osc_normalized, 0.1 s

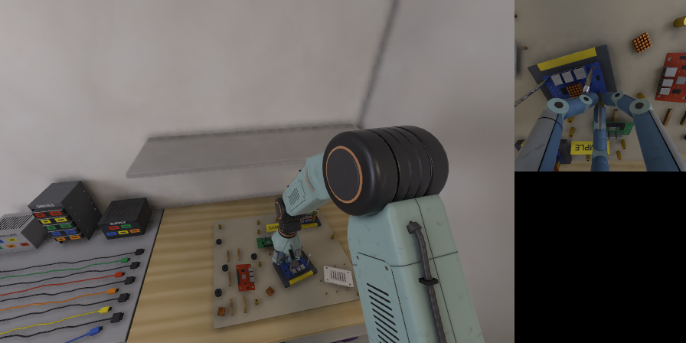R 453 32 71, 1 0 -100, 51 86 1, 8, tips 0 -12 146, 10 6 146, -11 6 146. Base. Camera 56 195 734, 81 -14 -56, -17 -99 0

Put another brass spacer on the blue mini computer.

[0.001, 0.000, -0.035, 0.000, 0.000, 0.000, 1.00, 0.000, 0.000, 0.000, 0.000, 0.000, 0.000, 0.000, 0.000, 0.000, 0.000, 0.000, 0.000]
